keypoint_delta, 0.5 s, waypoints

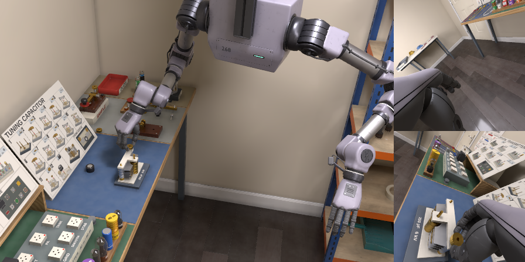R -223 1053 1452, 1 100 0, -66 0 -76, 19, tips 14 30 124, 22 65 124, 5 63 124, -12 41 57, -27 39 53. L 487 1032 1058, 0 100 0, 43 0 90, 96, tips 15 12 123, 26 -105 124, 5 -106 125, -16 -106 122, -40 -102 103. Base. Camera 1158, 2 56 83, 100 -4 0

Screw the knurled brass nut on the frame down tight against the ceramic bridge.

R499499498497501463502501535t503513496i499495498m500495498r500501498l500500499 L500500499500499500500499500 B500500500
